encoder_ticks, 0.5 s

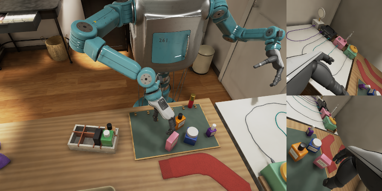R joints 107 38 -116 102 -119 41 -135, 559 -133 140, 6 -9 -99, 82 57 0, 63, tips 15 8 124, 21 85 125, 4 85 125. L joints -17 39 46 125 77 -71 72, 403 401 208, 43 -81 -41, -68 -59 44, 96, tips 15 12 123, 21 -106 124, 4 -106 125. Torso joints 289. Base. Camera 983 -286 802, -67 11 -74, 16 99 0
3271,2477,725,3211,692,2516,510,63,15,8,124,21,85,125,4,85,125,1856,2490,2573,3469,2927,1236,2866,96,15,12,123,21,-106,124,4,-106,125,289,0,0,2048

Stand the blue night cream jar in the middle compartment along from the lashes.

3241,2292,729,3140,599,2526,459,63,15,8,124,21,85,125,4,85,125,1856,2490,2574,3469,2927,1235,2866,96,15,12,123,21,-106,124,4,-106,125,289,0,0,2048
